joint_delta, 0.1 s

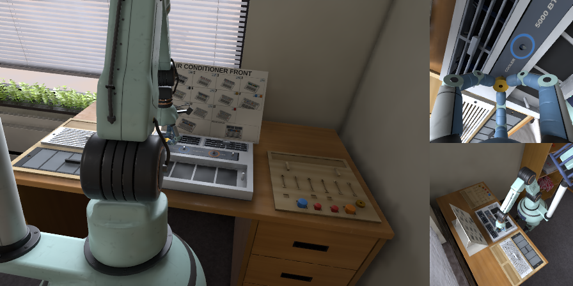R joints -9 17 123 -5 30 -167, 370 60 61, 1 -1 -100, -100 -1 -1, 22, tips 0 -20 132, 16 8 132, -16 9 132. Torso joints 193. Base. Camera -364 -177 562, 84 7 -54, 13 -99 7

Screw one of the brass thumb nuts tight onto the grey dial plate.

R498503501491500505485t500502499i495498497m505499498 B500500500
